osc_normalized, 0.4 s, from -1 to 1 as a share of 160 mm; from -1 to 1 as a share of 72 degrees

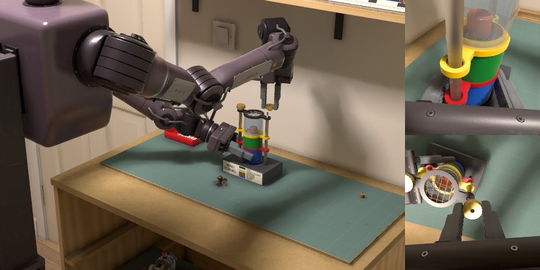R 660 -155 238, 2 1 -100, 44 -90 0, 23. L 656 -101 78, 36 -88 -31, -93 -37 0, 54. Base. Camera -756 -1176 910, 68 61 -40, 67 -74 0

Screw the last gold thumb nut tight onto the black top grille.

[0.010, 0.035, -0.001, -0.008, 0.014, 0.070, 0.72, 0.001, 0.002, -0.001, 0.000, 0.000, 0.000, 0.19, 0.000, 0.000, 0.000]
